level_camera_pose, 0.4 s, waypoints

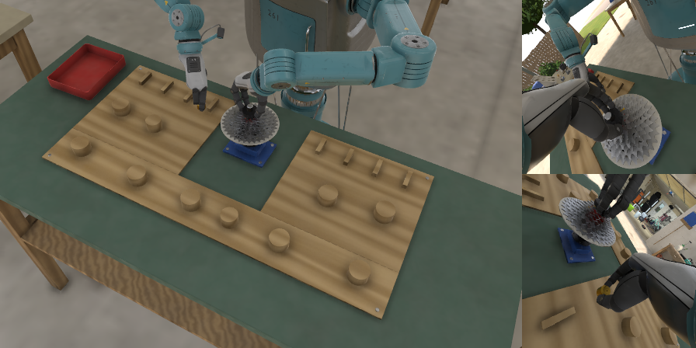R -147 887 937, 0 100 0, 13 0 -99, 8, tips 16 30 124, 15 63 125, 7 45 63. L -12 814 842, -1 100 1, 68 1 -74, 33, tips 16 -23 124, 24 -71 125, 6 -72 125. Base. Camera 960, 1 79 62, 100 -2 0
R463722484500600500513500401008t500500500i500500500m500500500 L497703460499600501568501426033t500500500i500500500m500500500 B500500500

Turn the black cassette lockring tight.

R463722484500600500513500401000t502517495i503483494 L497703460500600501485502401019t498491498i499504499m500506498
